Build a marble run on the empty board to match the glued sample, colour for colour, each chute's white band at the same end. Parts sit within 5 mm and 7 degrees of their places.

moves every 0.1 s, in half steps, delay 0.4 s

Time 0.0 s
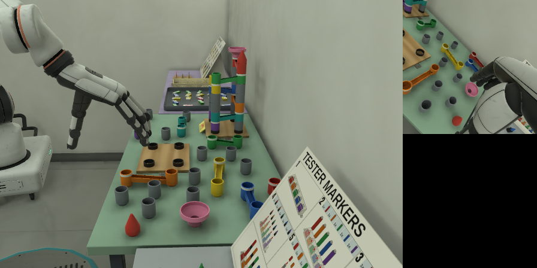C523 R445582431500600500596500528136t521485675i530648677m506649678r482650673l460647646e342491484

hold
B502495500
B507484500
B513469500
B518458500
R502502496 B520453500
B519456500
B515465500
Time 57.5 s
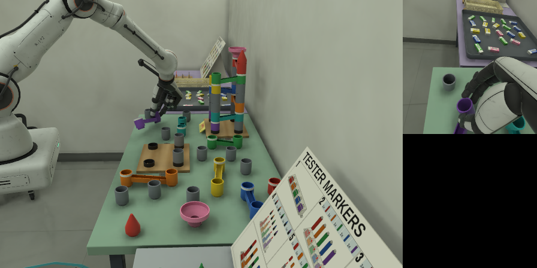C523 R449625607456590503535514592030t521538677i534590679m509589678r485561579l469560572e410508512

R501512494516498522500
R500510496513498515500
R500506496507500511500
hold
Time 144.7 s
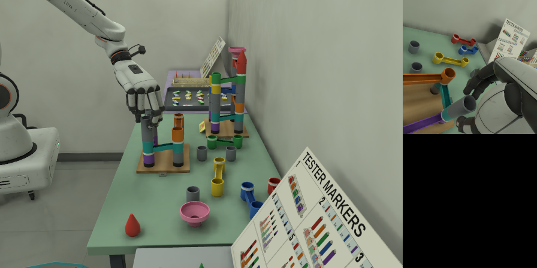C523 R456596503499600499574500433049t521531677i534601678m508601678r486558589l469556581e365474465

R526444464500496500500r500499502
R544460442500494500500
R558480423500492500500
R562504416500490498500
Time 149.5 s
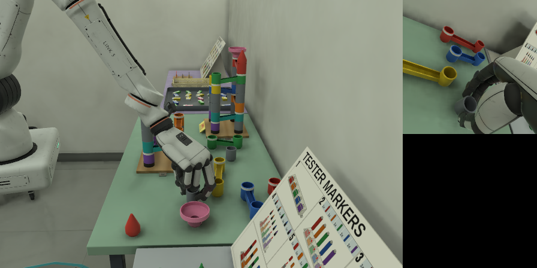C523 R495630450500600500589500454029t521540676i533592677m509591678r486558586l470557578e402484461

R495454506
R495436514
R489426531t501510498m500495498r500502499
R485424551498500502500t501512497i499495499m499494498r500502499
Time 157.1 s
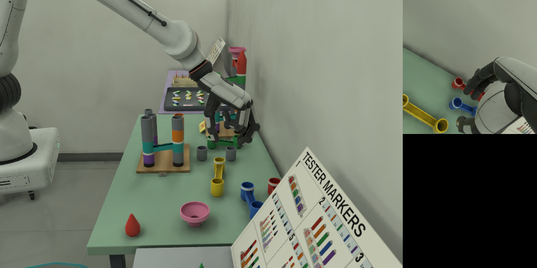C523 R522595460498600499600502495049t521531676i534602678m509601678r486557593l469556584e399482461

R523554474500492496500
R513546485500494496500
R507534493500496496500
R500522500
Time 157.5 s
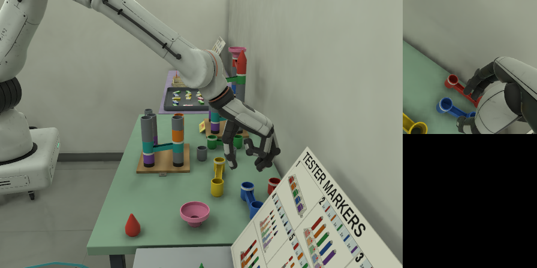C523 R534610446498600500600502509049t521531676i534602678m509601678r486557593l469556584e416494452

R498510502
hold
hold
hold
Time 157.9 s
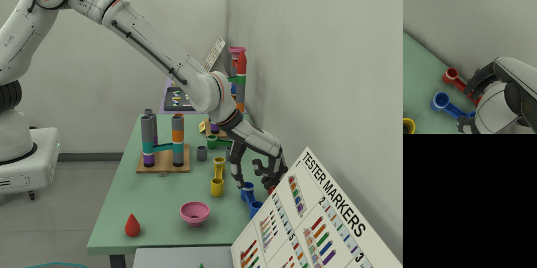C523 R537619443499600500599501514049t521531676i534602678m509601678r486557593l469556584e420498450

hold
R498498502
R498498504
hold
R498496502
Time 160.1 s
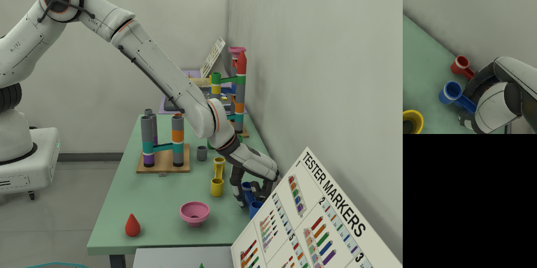C523 R537634443500600500599500514023t521544676i534589678m509587678r486557593l469556584e426504449

Rt501510497i499498499m500496498r500500497l501500498
Rt501516496i499496498m500493497r500500496l501501496
Rt501515496i499494498m499493497r500500496
R498496502i499493498m499492497r500500496l501501496
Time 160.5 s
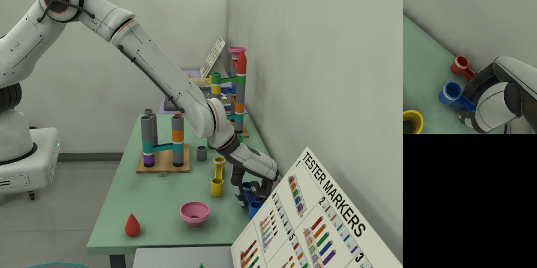C523 R537634443500600500599500514020t521544677i534585678m509586678r486557593l469556584e426504449

R498480502r500500496l501501497
R498460504500498500500r500501496l500501497
R496444524500490500500r500501496l500500497
R491436547500484500500r499501496l500501497
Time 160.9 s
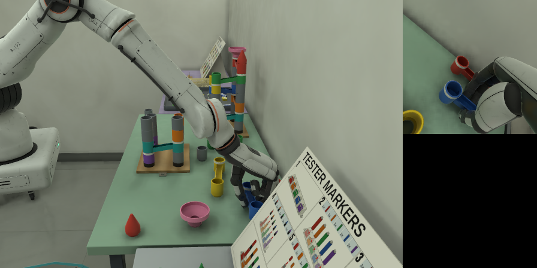C523 R537634443500600500599500514017t522547676i533586678m509585678r486557589l470557580e426504449

R489438569500478500500
R488446581500474500500r499501497l500501497
R485456591502470502500
R483460593502468502500r500502498
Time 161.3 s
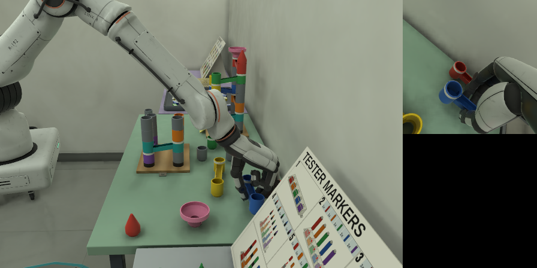C523 R536627445500600500599500517017t522547676i534585678m509585678r486558585l470558576e423501450

R479462594502466500500
R473460594502466500500
R465464591502466502500t500514496r500502499
R462464587502464502500
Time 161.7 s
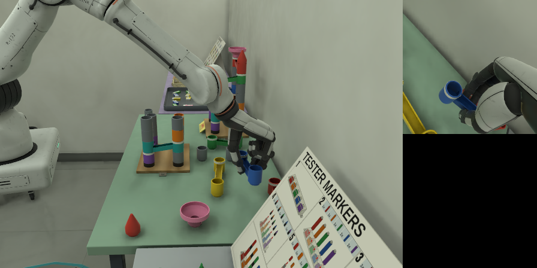C523 R534615463500600499594500535017t522547676i534585678m509585678r486559581l469559573e418495456

R456466582504464502500
R452468580504464500500
R446470577502464500500
R443470575502464502500
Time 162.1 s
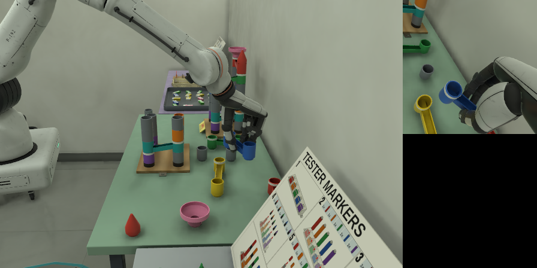C523 R529607483501600499582500558017t522547676i534585678m509585678r486560580l469559572e415492461

R439470573504464502500
R435472570504464502500
R429472568502464502500
R426474563502466502500
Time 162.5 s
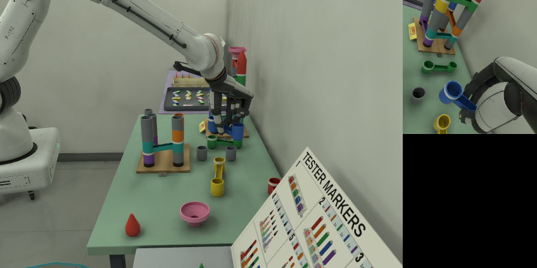C523 R519600501501600499563500578017t521547676i534585678m509585678r486561579l469559572e410489466

R418476560502466504500
R412478556502466504500
R411482548502468502500
R410486542502470502500
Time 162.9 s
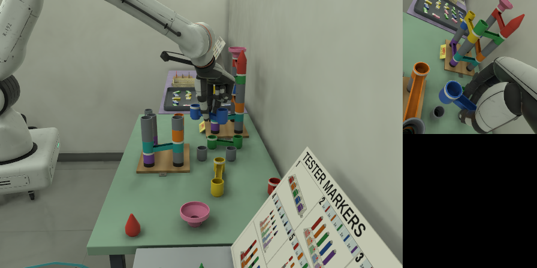C523 R505594517501600500539500592017t521547676i534585678m509585678r486561579l469559572e404486469

R412492538502472502500
R418500534502476504500
R435514526502482504500
R454526518502488504500
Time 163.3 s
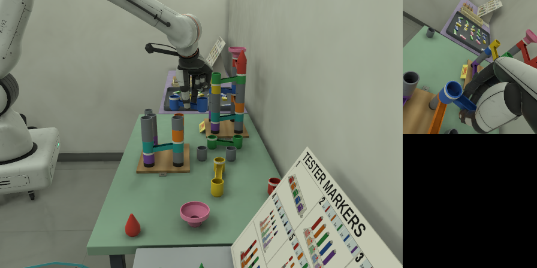C523 R485589531501600500512500599017t521547676i534585678m509585678r486561579l469559572e394481472

R475526508502492502500
R490520501
R498510498500498502500
R498504498
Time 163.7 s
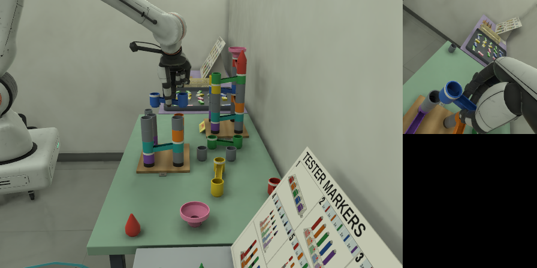C523 R470590537501600500497500600017t521547676i534585678m509585678r486561579l469559572e390479473

hold
R498498498502500500500
hold
hold
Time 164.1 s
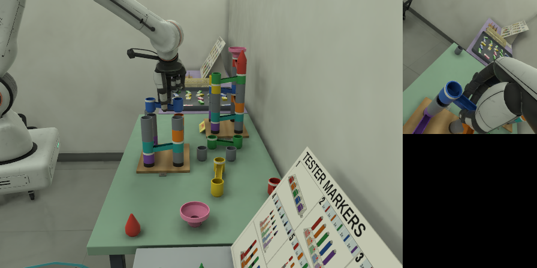C523 R467595539500600500493499600017t521547676i534585678m509585678r486561579l469559572e392480474

hold
hold
hold
R500498496
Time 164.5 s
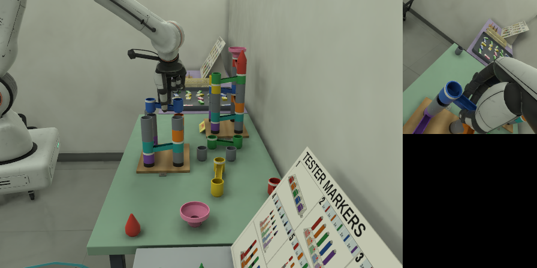C523 R467595539499600501493499600017t521547676i534585678m509585678r486561579l469559572e392480474

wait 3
R498504498500500498500
R496510498
R496514498500500498500
R498514498
R498510498
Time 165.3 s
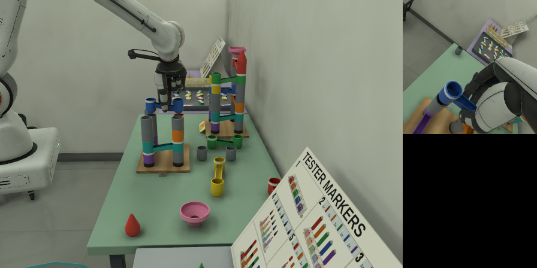C523 R467595539499600501493499600017t521547676i534585678m509585678r486561579l469559572e392480474

R498508498
R498508498
R498506498
hold
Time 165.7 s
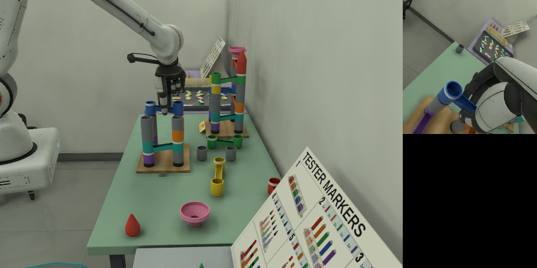C523 R467598538500600501493499600017t521547676i534585678m509585678r486561579l469559572e392480474

hold
Rt500507498i500497499m500496498
R498500498t501500500i500499500m500499500
Rt500499500i500501500m500501500
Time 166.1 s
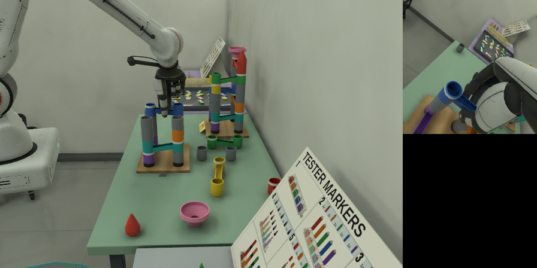C523 R467600538501600501493499600018t521546676i534586678m509585678r486561579l469559572e393481474

Rt500499500i500502500m500502500
Rt500498500i500503500m500503500
Rt500498500i500503500m500503500
Rt500496500i500504500m500506500r500497504l500498504
Rt500497500r500496505
Ri500502500m500503500r500497508l501497505
Ri500501500r500499505l501499507
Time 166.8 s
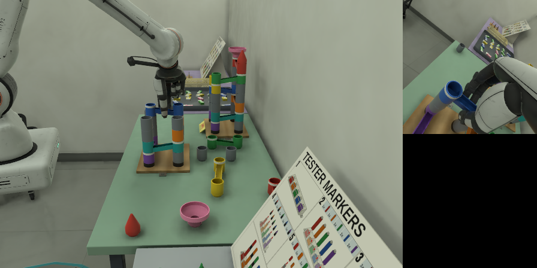C523 R467600538501600501493499600023t521544677i534588678m509588678r486561579l469559572e393481474

Ri500501500l501499505
Rr500500503l501500505
R500490498t500496500i500505500m500504500r500500503
R498474498t500490500i500510500m500510500r500500503
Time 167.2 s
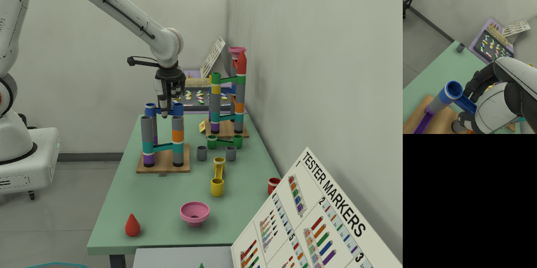C523 R467600538501600501493499600030t521541677i534592678m509593678r486557587l469556578e393481474

R502456496t500485500i500514500m500514500r500500503l500500501
R509436493t500488500i500511500m500511500
R524426484
R545426474
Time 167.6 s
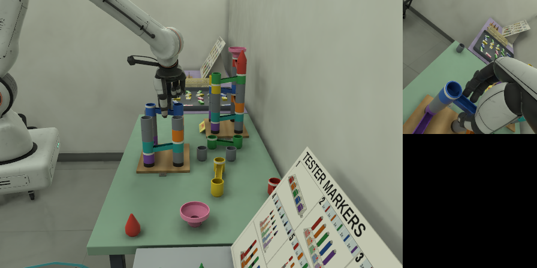C523 R467599538500600501493499600036t521538677i534595678m509595678r486557591l470556584e393481474

R560440465
R570460458498502502500
R572486457
R566520460
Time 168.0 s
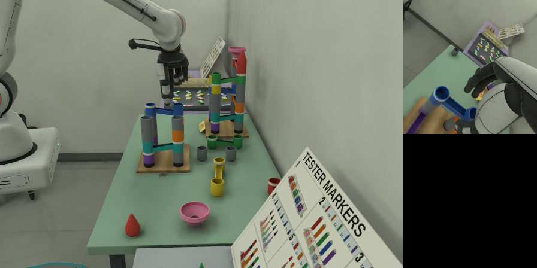C523 R473583535501600502493499600062t521525677i534608678m509608678r486557593l470556584e390479471

R558550463
R547574470500502500500
R538588478
R530594481498502498500
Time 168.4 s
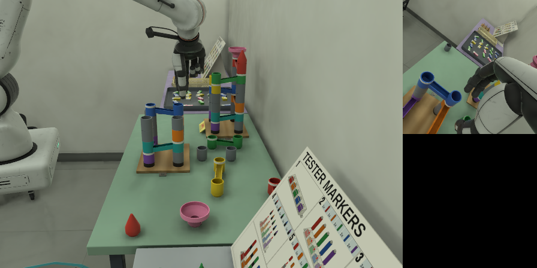C523 R486578527501600501494499600063t521524677i534608678m509608678r486557593l470556584e396482471

R524592484
R519588486
R517578488
R511564491
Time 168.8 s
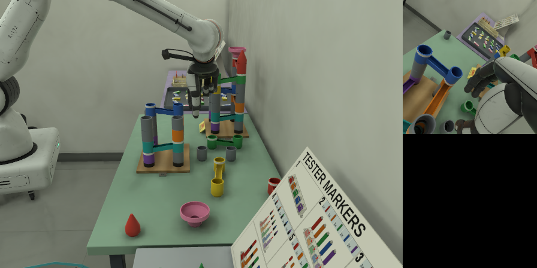C523 R497598521499600500495500600063t521524677i534608678m509608678r486557593l470556584e412491471

R507548495
R502532496
R498518498
R498508500
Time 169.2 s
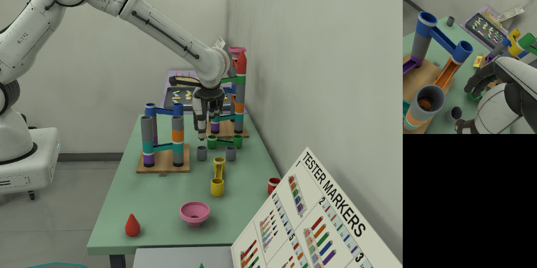C523 R501613519499600500495500600063t521524677i534608678m509608678r486557593l470556584e419497472

hold
R498498500
hold
hold
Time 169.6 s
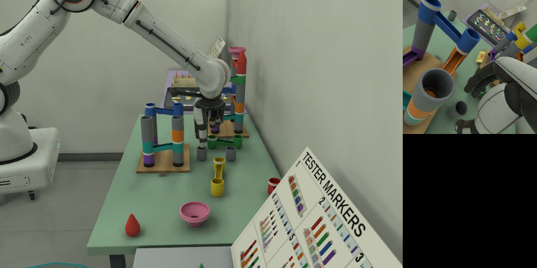C523 R502620518500600500495500600063t521524677i534608678m509608678r486557593l470556584e423500472

R498510500500502500500t500504500i500499500m500498500
R498524500t500507500i500495500m500495500
R498532500m500495500
R500532498t500504500i500495500m500495500
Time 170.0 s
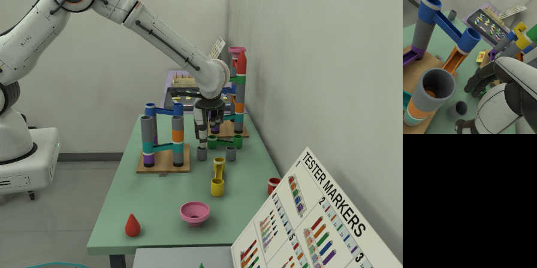C523 R502620518500600500495500600063t521524677i534608678m509608678r486557593l470556584e423500472

R498528498t500504500i500495500m500495500
R498522498i500495500m500495500
R498514500t500504500i500495500m500495500
R498508500t500504500i500495500m500495500
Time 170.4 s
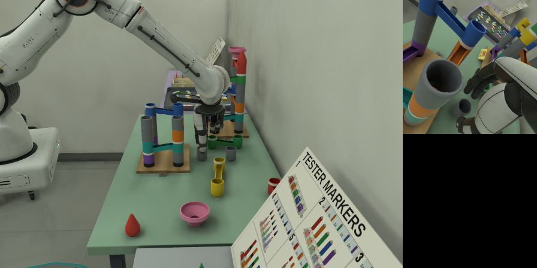C523 R502626519500600500496500600051t521531677i534603678m509603678r486557593l470556584e425503472

Rt500504500i500495500m500495500
Rt500504500i500495500m500495500
Rt500504500i500495500m500495500
Rt500501500i500495500m500495500
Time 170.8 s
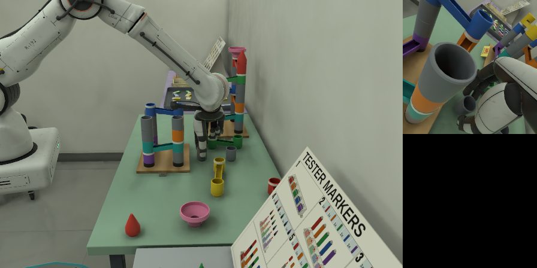C523 R502630519500600500496500600039t521536677i534596678m509596678r486557593l470556584e427504473

Rt500503499i500499500m500499499
Rt501509498i499498499m500497498r500500498l500500498
Rt501516496i499496498m500495497r500500496l501500496
Rt501516496i499494498m500493497r500500496l501501496
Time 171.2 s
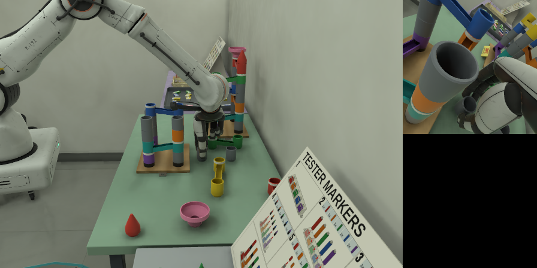C523 R502630519500600500496500600032t521538677i534592678m509592678r486557593l470556584e427504473

R500496498i499493498r500500496l501501496
R498480498r500500496l501501496
R498458500500504500500r500501496
R496434498500514500500r499501496l500501497
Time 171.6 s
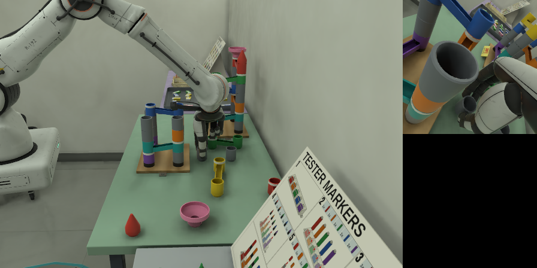C523 R502630519500600500496500600030t522540676i534592678m509591678r486557589l470556581e427504473

R493416493500524500500r499501496l500501497
R489406491500532500500
R489408491500534500500r500501497l500501497
R489412493500536502500
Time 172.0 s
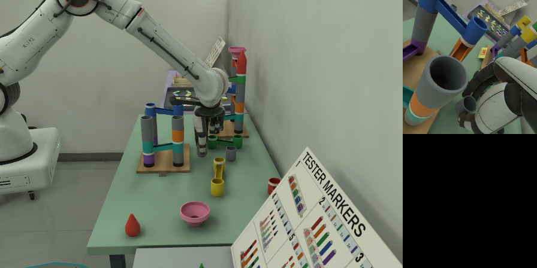C523 R502625519500600500499500600030t522540676i534592678m509591678r486558585l470557577e425502472

R489416493502536502500
R489418493500534502500r499502499l500501499
R489420491500534502500
R487422491500536500500
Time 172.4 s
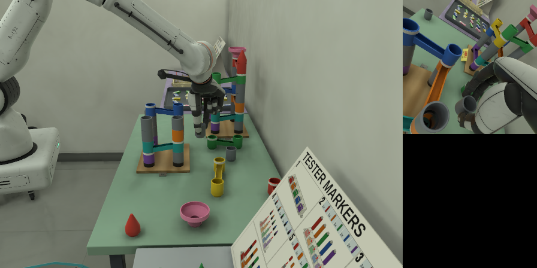C523 R500605517500600500523499597030t522540676i534592678m509591678r486558581l469559573e411490470

R485424489500534500500
R481428486500532500500
R479438484500528502500
R474456479498522502500
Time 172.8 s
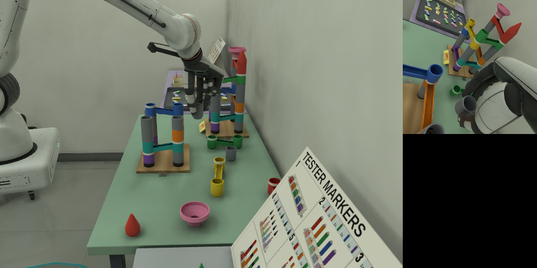C523 R497587515499600502549499587030t522540676i534592678m509591678r485560580l469560572e396481468

R468476475498520502500
R457500468500522502500
R449518461500524502500
R457532468498522500500
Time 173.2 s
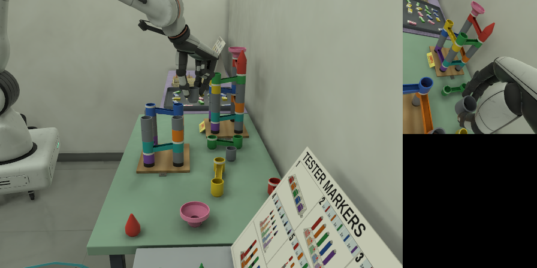C523 R494573512500600503568498573030t522540676i534592678m509591678r485560580l469560572e381476465

R470540477498518500500
R485536489498510502500
R494526495498504502500
R500514500
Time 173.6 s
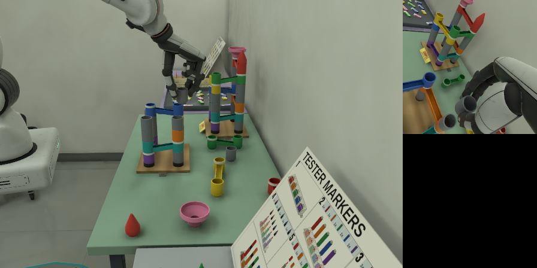C523 R484574505499600503580499560030t522540676i534592678m509591678r485560580l469560572e368474463

R500504500500500500500
hold
R498498498
hold
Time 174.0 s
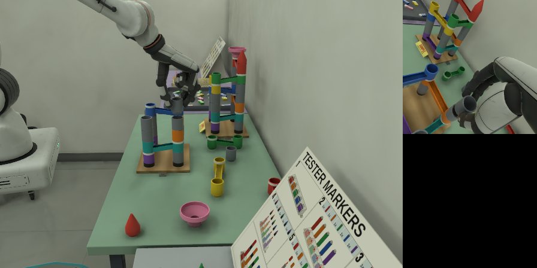C523 R481581503499600502584500554030t522540676i534592678m509591678r485560580l469560572e365474462

R498506498500500498500
R498512498
R498514498500500498500
R500514498
R498514500
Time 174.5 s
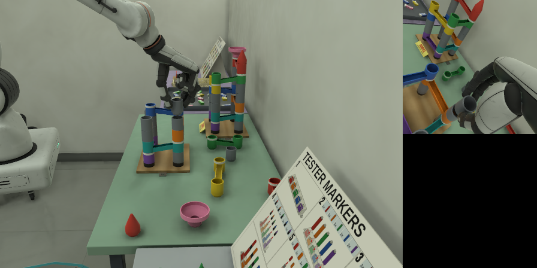C523 R481581503499600502584500554030t522540676i534592678m509591678r485560580l469560572e365474462

R498512500
R498508500
R498504500
R498502500
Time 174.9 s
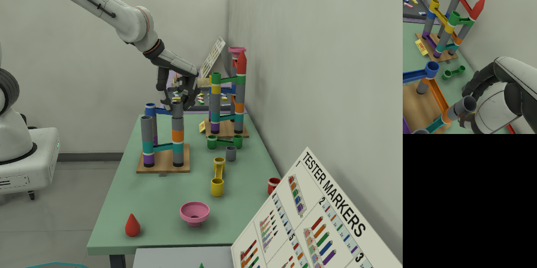C523 R482585503500600502584499554030t522540676i534592678m509591678r485560580l469560572e366474463

hold
hold
Rt500507499i499496499m500496499
R498500498t500499500i500499500m500499500
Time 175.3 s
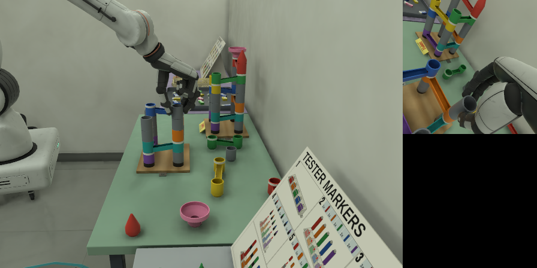C523 R481586503500600502584498554030t522540676i534591678m509591677r485560580l469560572e367474463

Ri500501500m500501500
Rt500499500i500502500m500502500
Rt500499500i500503500m500503500
Rt500498500i500503500m500503500
R500498500t500493500i500507500m500508500r500500504l501497503
Rt500494500r500498505l500498504
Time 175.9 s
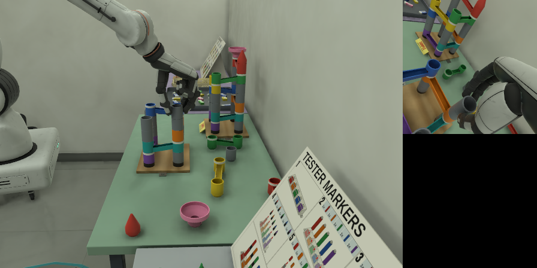C523 R481586503500600502584498554033t521538676i534593678m509593678r485560580l469560572e367474463

Rr501496506l501497508
Ri500502500r500498508l501499505
hold
Rr500501505l501500502
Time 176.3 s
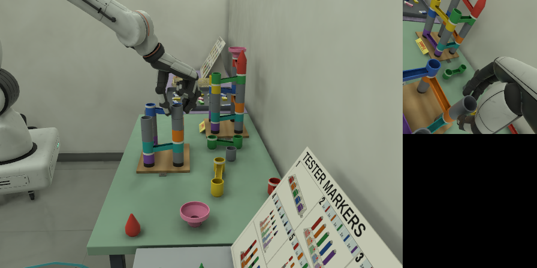C523 R481586503500600502584498554044t521534676i534599678m509599678r485560582l469558574e367474463

R498494498t500496500i500504500m500504500r500500503l500500502
R498478498t500493500i500507500m500507500r500500503l500500502
R502458500500502500500l500500502
R514440505500512500500l501500502
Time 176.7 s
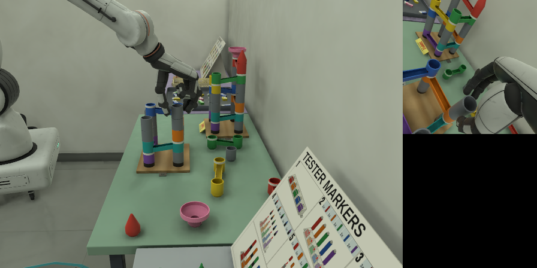C523 R481586503500600502584498554049t521531676i534602678m509602678r486557591l469556580e367474463

R531432511500520500500
R555444517498526502500l501499501
R574468523498530502500
R580500528498532500500
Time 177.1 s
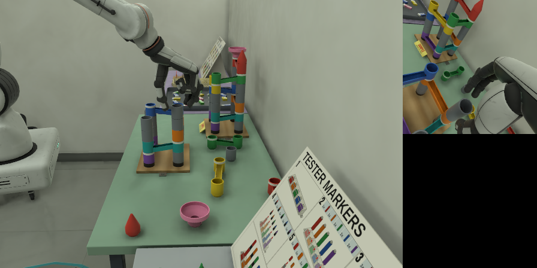C523 R483578504501600503586498550062t521525676i534608678m509608678r486557594l469556583e364474462

R578526527498534500500
R568544525498536498500
R560552522498536498500
R554560519498534496500
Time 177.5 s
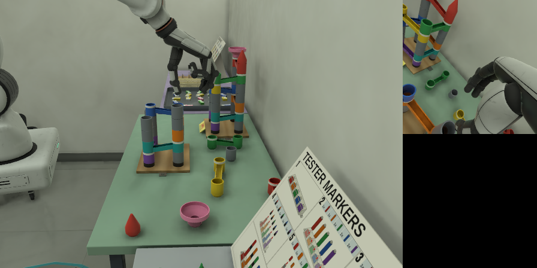C523 R495571508499600502594500533063t521524676i534609678m509609678r486557594l470555584e369474464

R549564515498534496500
R543570514498534498500
R539574514498534498500
R537580514498534498500
